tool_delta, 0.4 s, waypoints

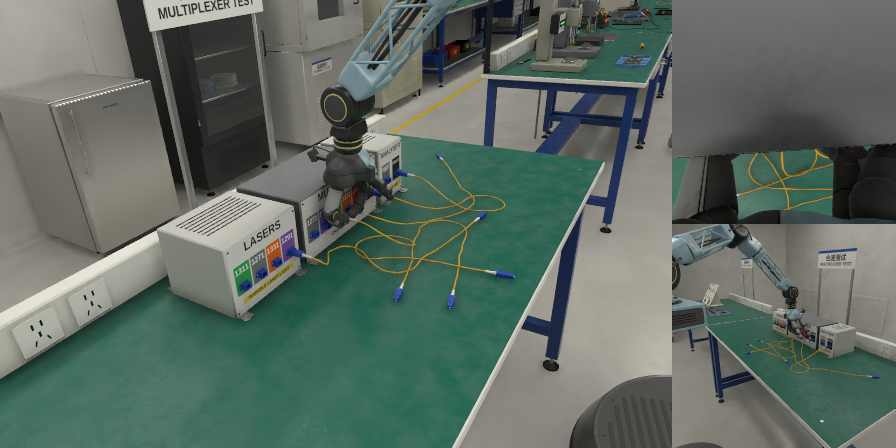R -8 526 1037, -5 99 12, 61 -6 79, 6, tips 0 -16 157, 30 126 156, 0 13 160, -30 127 155. Camera 585, -3 46 89, 100 7 0

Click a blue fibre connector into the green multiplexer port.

R499500502500500500503t500499500i500500500m500501500r500500500
